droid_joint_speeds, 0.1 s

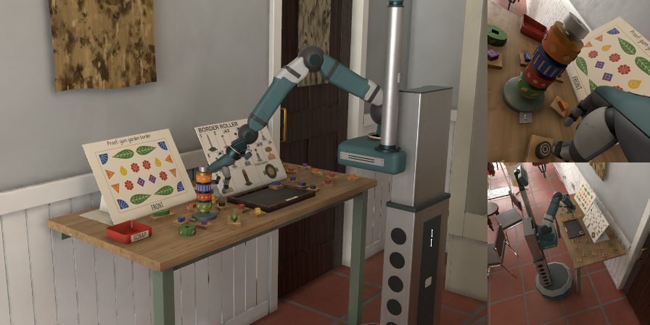R joints -50 50 96 -3 0, 453 490 72, 0 0 -100, 65 76 0, 16, tips 15 25 125, 16 69 125, 7 43 74. Torso joints 736. Base. Camera -1110 1966 674, 68 -70 -23, -72 -70 0

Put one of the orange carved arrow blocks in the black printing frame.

[0.01, 0.29, -0.64, 0.35, -0.01, 0.83, 0.000, 0.000, 0.000, 0.000, 0.000, 0.000, 0.000, 0.000, 0.000, 0.000, 0.000, 0.000, 0.00]
